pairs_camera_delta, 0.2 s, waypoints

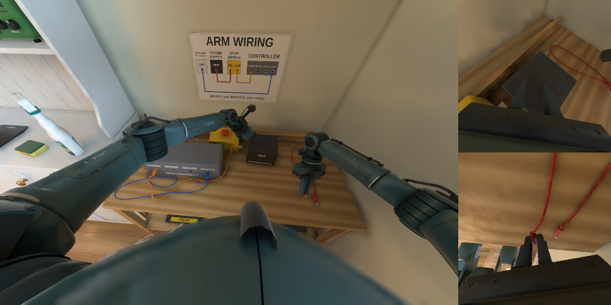R 302 152 615, -1 92 38, 96 -9 25, 12. L 129 -73 721, 64 28 71, 38 69 -61, 30. Base. Camera 612, 0 -66 -75

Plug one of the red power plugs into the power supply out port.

R: position x=-9 y=-6 z=+4 rotation rx=+3.5 ry=-8.3 rz=-4.0 grip=-12 | L: position x=+0 y=+9 z=+6 rotation rx=+0.5 ry=+1.3 rz=+1.5
